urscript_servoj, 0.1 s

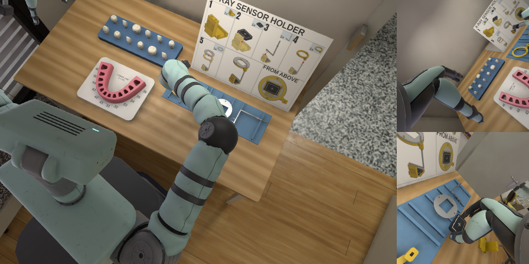R joints 125 22 -109 82 -119 116 -65, 533 -31 66, 2 0 -100, 24 -97 1, 24, tips 13 13 104, 12 62 105, 5 37 53. L joints -6 100 71 110 144 -124 73, 385 408 349, 0 0 -100, -100 0 0, 81, tips 13 10 103, 18 -89 104, 3 -90 105. Torso joints 151. Base. Camera 228 -260 961, 24 20 -95, 65 -76 0
servoj([2.1758, 0.3864, -1.8941, 1.4257, -2.0749, 2.0180, -1.1297]) # right
rq_move(180) # right
set_thumb([0.013, 0.013, 0.104]) # right
set_index([0.012, 0.062, 0.105]) # right
set_middle([0.005, 0.037, 0.053]) # right
servoj([-0.1131, 1.7503, 1.2415, 1.9204, 2.5193, -2.1607, 1.2658]) # left
rq_move(0) # left
set_thumb([0.013, 0.010, 0.103]) # left
set_index([0.018, -0.089, 0.104]) # left
set_middle([0.003, -0.090, 0.105]) # left
set_torso([0.151])
set_base([0.000, 0.000, 0.0000])

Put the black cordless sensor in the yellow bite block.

servoj([2.1695, 0.5024, -1.8558, 1.6858, -2.1159, 2.0444, -1.0002]) # right
rq_move(229) # right
set_thumb([0.013, 0.026, 0.103]) # right
set_index([0.014, 0.050, 0.103]) # right
set_middle([0.005, 0.038, 0.053]) # right
servoj([-0.1138, 1.7488, 1.2388, 1.9220, 2.5157, -2.1577, 1.2634]) # left
